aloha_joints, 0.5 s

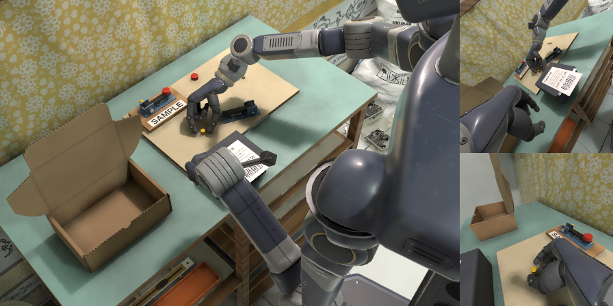R joints 35 58 -86 45 121 -53 -32, 581 -107 28, -32 56 -77, 87 50 0, 12, tips 15 28 124, 15 66 126, 6 44 74, -9 40 66, -21 39 60. L joints 2 9 -11 121 19 -96 -22, 402 90 125, 0 0 -100, -77 63 0, 10, tips 15 -29 124, 15 -65 126, 6 -43 74, -10 -40 66, -21 -39 60. Torso joints 586. Base. Camera -3 617 1056, 36 -52 -77, -84 -54 -3
[0.035, 0.153, -0.194, 2.109, 0.337, -1.670, -0.381, 0.11, 0.015, -0.029, 0.124, 0.015, -0.065, 0.126, 0.006, -0.043, 0.074, -0.010, -0.040, 0.066, -0.021, -0.039, 0.060, 0.609, 1.021, -1.499, 0.787, 2.105, -0.918, -0.554, 0.12, 0.015, 0.028, 0.124, 0.015, 0.066, 0.126, 0.006, 0.044, 0.074, -0.009, 0.040, 0.066, -0.021, 0.039, 0.060, 0.586, 0.000, 0.000, 0.000]

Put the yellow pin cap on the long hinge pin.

[0.035, 0.153, -0.194, 2.109, 0.337, -1.669, -0.382, 0.11, 0.015, -0.029, 0.124, 0.015, -0.064, 0.125, 0.006, -0.043, 0.075, -0.010, -0.040, 0.066, -0.021, -0.039, 0.060, 0.609, 1.021, -1.498, 0.787, 2.105, -0.919, -0.554, 0.00, 0.015, 0.037, 0.125, 0.016, 0.055, 0.126, 0.006, 0.044, 0.074, -0.009, 0.041, 0.066, -0.021, 0.039, 0.060, 0.586, 0.000, 0.000, 0.000]
